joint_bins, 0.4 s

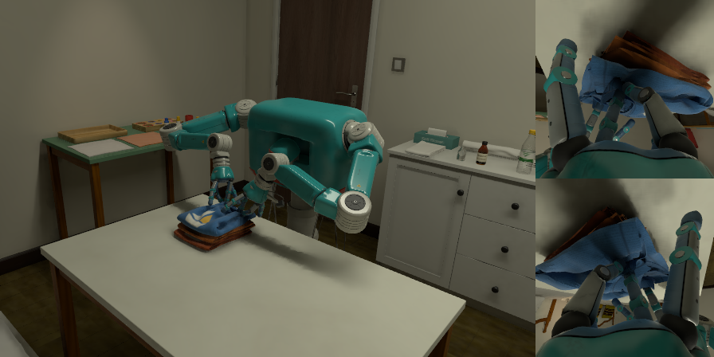R joints 63 47 -63 133 60 -76 -6, 363 -69 75, 24 39 -89, -25 91 33, 0, tips 0 -8 126, 84 0 119, 0 6 128, -77 0 121. L joints 55 36 -54 127 -124 82 164, 370 29 72, 22 -46 -86, 31 87 -38, 0, tips 0 5 125, 76 0 122, 0 -7 128, -76 0 122. Torso joints 373. Base. Camera 1292 971 655, -70 -63 -33, -68 73 3

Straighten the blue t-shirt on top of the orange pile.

124 136 135 130 135 139 121 0 128 128 128 129 128 127 128 128 128 128 128 128 127 131 133 131 133 125 126 0 128 128 128 128 128 128 128 128 128 128 128 128 128 128 128 128
